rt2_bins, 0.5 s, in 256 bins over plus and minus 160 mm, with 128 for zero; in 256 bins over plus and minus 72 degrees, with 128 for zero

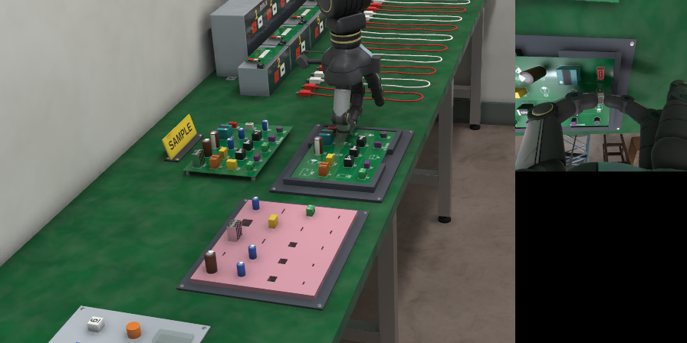R 617 -89 21, 1 -5 -100, 18 -98 5, 7, tips 0 -17 158, 30 118 163, 0 14 160, -30 113 165. Camera -110 1329 736, 50 -74 -45, -85 -52 -9

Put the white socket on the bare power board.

0 128 128 125 128 128 128 248 128 128 128 128 128 128 128 128 128 128 128 128
